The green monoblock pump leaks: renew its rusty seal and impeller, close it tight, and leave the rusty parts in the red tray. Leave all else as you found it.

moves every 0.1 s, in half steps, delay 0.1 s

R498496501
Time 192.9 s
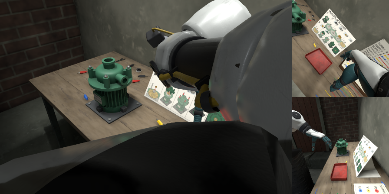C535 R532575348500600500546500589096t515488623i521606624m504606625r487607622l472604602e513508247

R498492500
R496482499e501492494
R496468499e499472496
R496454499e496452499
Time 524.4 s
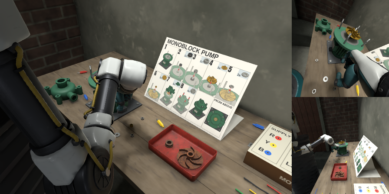C535 R472625408483599496478500597020t517522606i517571608m506543574r490540566l478539559e469586312

R497566472500498500500
R496544484500498500500
R498522493
hold
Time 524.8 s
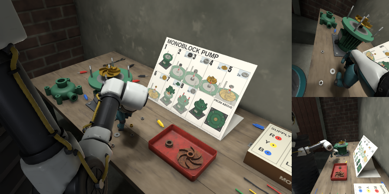C535 R472639403483598496476500597020t517522606i517571608m506543574r490540566l478539559e467586306

hold
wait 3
R499498504
hold
hold
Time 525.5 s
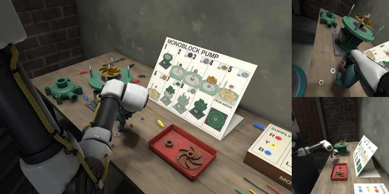C535 R473639403483598496476500597020t517522606i517571608m506543574r490540566l478539559e467586306

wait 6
R490516498
R483536494
R485548494
R492550498
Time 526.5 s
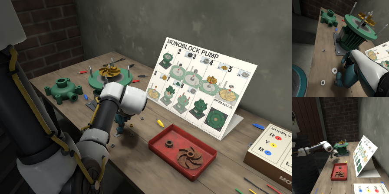C535 R471643403483598496476500597020t517522606i517571608m506543574r490540566l478539559e464587306

R498542500
R498528500
R498512501
hold
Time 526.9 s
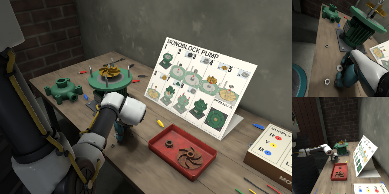C535 R470652402483598496476500597020t517522606i517571608m506543574r490540566l478539559e461588308

hold
Rt500505500i500495500
hold
Rt501504500i501495500
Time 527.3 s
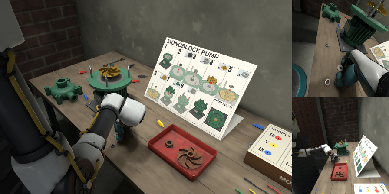C535 R470652402483598496476500597016t517525606i517569608m506543574r490540566l478539559e461588308

Ri501495500
Rt501501500i501495500
Rt500502500i500495500
Rt500503500i500495500
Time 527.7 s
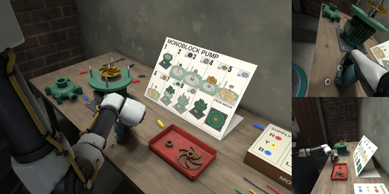C535 R470652402483598496476500597010t518528606i518563608m506543574r490540566l478539559e461588308

Rt499500500i500499500
R500500500t500502498i500498498m500500499r500500499l501500499
Rt500505497i501496497m500500497r500500497l501500497
Rt501506497i501494497
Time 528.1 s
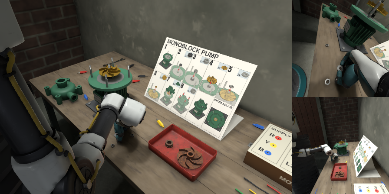C535 R470652402483598496476500597009t517528606i518562607m506543573r490540565l479539559e461588308

Rt501505498i501494498m500500497r500500497l501500497
Rm500500497r500500497l501501497
Rt500504498m500500497
Rm500500497r500500497l500500498
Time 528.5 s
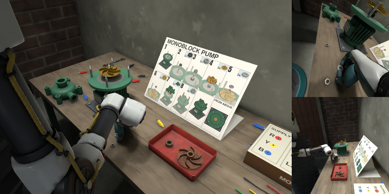C535 R470652402483598496476500597008t518529607i518563608m506543569r490540561l479539555e461588308

R498498501m500500497l500500498
R498488501m500500497r500501497
R500472502
R506446508t500504497m500501498l500501499
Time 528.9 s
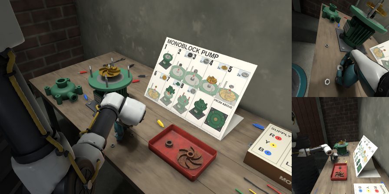C535 R470651402483598496476500597008t518529607i518562608m506544565r490541558l479540553e461588308

R511426515
R516410527500502500500m500501498r499501499l500501499
R516402535500504500500
R514398545500504500500
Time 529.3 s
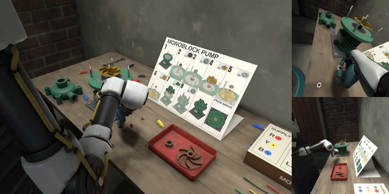C535 R473635406483599496477500597009t518530607i518563608m506545563r490541557l478541552e466586308

R506400549500506500500r500501499l500501499
R499406555498506500500
R491408562
R485414568500504500500
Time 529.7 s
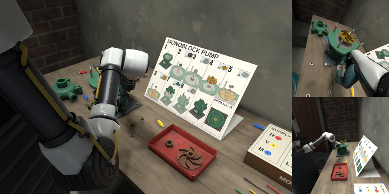C535 R474615417483599497481500598009t518530607i518563608m506545563r490542556l478542551e470586318

R480420573
R472430580
R466442586
R459462591500496500500
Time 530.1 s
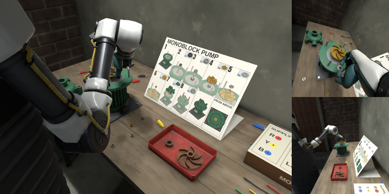C535 R470599433483598497482500598009t518530607i518563608m506545563r490542556l478542551e464586339

R457478590500492500500
R464494571500490500500
R474502547500492498500
R486502521
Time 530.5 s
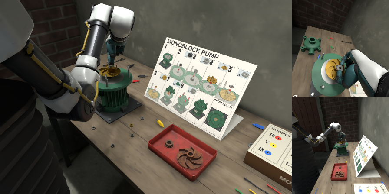C535 R462596450483598495476501597009t518530607i518563608m506545563r490542556l478542551e453580360

R495498505
hold
hold
hold
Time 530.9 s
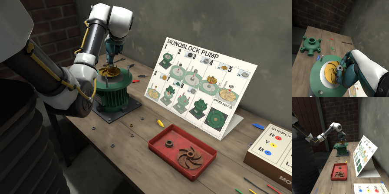C535 R461596452484599496476500597009t518530607i518563608m506545563r490542556l478542551e451578362

hold
hold
hold
R497496495
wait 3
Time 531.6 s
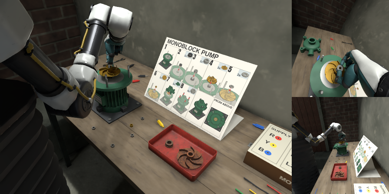C535 R461596451483599496476500597009t518530607i518563608m506545563r490542556l478542551e451579362

hold
hold
R498496500
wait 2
R498506500
R496516501
R496516499
R496510499
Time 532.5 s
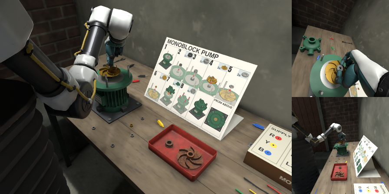C535 R461599452483599496476500597009t518530607i518563608m506545563r490542556l478542551e451579362

R499504498
hold
R498498500
hold
hold
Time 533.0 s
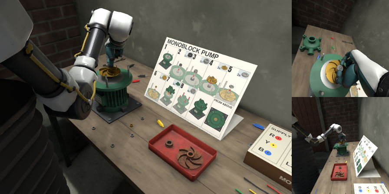C535 R461600452483599496476500597009t518530607i518563608m506545563r490542556l478542551e451579361

R498502500
R496508499
R496510499
R498508500500500502500
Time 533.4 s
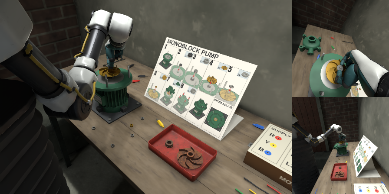C535 R461602452483599496476500597009t518530607i518563608m506545563r490542556l478542551e450579361

hold
R499502498500500500500
hold
hold
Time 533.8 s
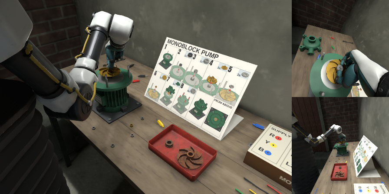C535 R461603452483598496476500597009t518530607i518563608m506545563r490542556l478542551e451580360

R498498500500500500500
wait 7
Rt500503498i501496498
Rt500501499i500499499
Rt500499500i500501500
Rt500496500i500503500
R498496500t499494500i499506500m500500501
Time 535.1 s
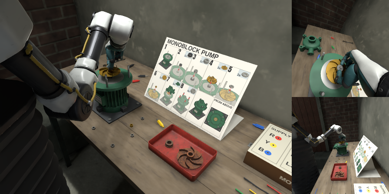C535 R461603452483598496476500597009t518530607i518563607m506545563r490542556l478542551e451580360

Ri499506500m500499505r500498503l500499501
Rt499498500m500500506r500498506l501498505
Rm500500506l500498504
R497492497t500501500i500499500m500500507r500500507l501499507
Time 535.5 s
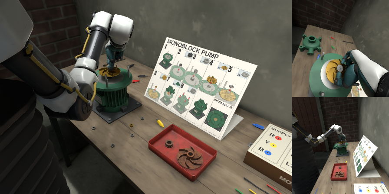C535 R461603452483598496476500597018t517524607i517569608m506544567r490541559l478541552e451580360

R497476497t500503499i500497499m500499505r500500504l501499504
R501460494t500502500i500499500r500500504l501500504
R514454479500496500500t500503499i500498499r500500501l500500501
R531464458500494500500t501500500i500500501m500500501l500500501
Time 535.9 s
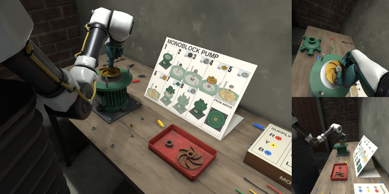C535 R461598452483598496476499597015t517526606i517568607m506543574r490540565l479539559e451579361

R549492436500490500500t500501500i500498500m500501500
R561520422500486500500t500503499i500496499m500500497r500500497l500500498
R563542421498486500500t500501500i500498500m499500500r500499500l501500500
R558556426500486500500i500501500m500500501r500500501l500500501
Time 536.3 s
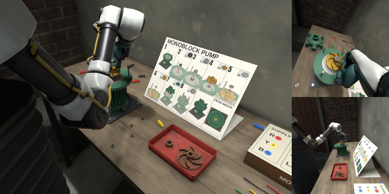C535 R471597440483599495469499595012t517528606i517566607m506544573r490540565l479539559e465581351

R548568432500484500500t500499501i500502501l500500501
R540576438500482502500
R534586447500482502500
R524592454500482500500
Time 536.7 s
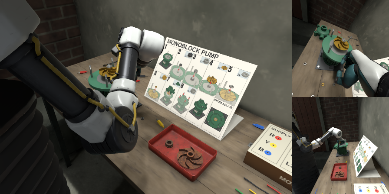C535 R482611425484598493458500591012t517528606i518567608m506544574r490540566l479539560e480581333

R511598464500480498500
R500596475500480500500
R493578488500484500500
R490550498500490498500
